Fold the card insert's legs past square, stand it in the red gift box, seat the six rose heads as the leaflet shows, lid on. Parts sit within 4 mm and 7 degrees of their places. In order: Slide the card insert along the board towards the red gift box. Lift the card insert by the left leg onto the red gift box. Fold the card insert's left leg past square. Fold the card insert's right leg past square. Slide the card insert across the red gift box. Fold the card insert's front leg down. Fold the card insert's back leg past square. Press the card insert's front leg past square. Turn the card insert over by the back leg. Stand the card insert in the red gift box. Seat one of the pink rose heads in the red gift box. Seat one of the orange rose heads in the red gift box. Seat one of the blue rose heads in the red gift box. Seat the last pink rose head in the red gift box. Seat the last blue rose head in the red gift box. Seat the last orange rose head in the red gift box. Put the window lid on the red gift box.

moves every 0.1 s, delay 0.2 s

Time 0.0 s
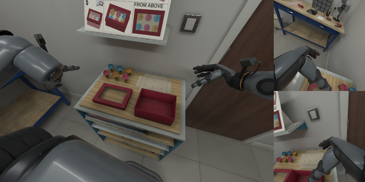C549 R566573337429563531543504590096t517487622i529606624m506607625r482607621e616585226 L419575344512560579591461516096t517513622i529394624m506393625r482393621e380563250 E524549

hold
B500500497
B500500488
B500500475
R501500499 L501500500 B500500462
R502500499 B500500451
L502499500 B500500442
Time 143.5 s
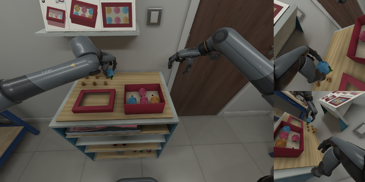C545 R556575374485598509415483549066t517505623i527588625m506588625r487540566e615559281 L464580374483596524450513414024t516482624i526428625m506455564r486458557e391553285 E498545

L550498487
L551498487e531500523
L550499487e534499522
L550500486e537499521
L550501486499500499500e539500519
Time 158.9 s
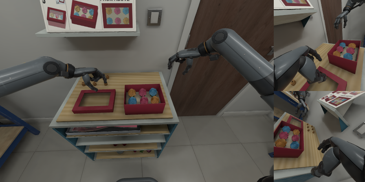C545 R556576374485598509415483549066t517505623i527588625m506588625r487540566e615560281 L452588352541591491448515416029t517485623i526423625m506456575r487460566e376542258 E498545

hold
hold
R478502496500500501500 L477501499498492500500t500494500i500505500
R456504493500500503500 L455502498495485500500t500489500i499511500
R445504490500499503500 L445502498494482500500t500488500i499512500
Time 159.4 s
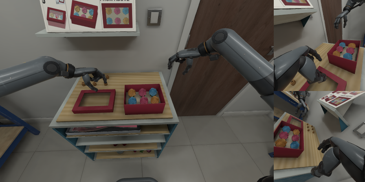C545 R556576374485598509415483550066t517505623i527588625m506588625r487540566e615560281 L451589352541591490449514415028t517485623i526423625m506456575r487460566e376542258 E498545

R445503490501499503500 L445502498494482500500t500489500i499511500
R447504492501500504500 L446502499494482501500t500492500i500505500
R448505492500500504500 L448502499494482501500t500498500i500504500
R448504491500500504500 L450504499494482501500t500498500
R447504491500500503500 L453509498494482501500t500497499i499507498
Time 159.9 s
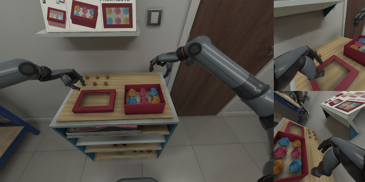C545 R527579369479597509416477549066t517505623i527588625m506588625r487540566e609565286 L422590351543590495481504402007t517470624i525437625m506456575r487460566e375532245 E498545

R447504491501499503500 L464520498494482501500t500499500i500501500
R447505491501499504500 L476531499494481501500i500499500
R447505491500500504500e477508516 L488542500494482500500
R447505491500500504500 L497546500495483500500
R448504492501500504500 L501531500497490500500
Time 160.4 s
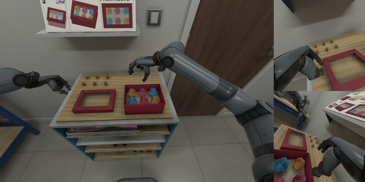C545 R502581365474596509417473548066t517505623i527588625m506588625r487540566e599571295 L403598351543590499511494401004t517469623i525440625m506456575r487460566e375529241 E498545

R447505491501500504500 L502512500499496501500
R449507491500500503500
R451511491500500504500
R465527494
R480543497
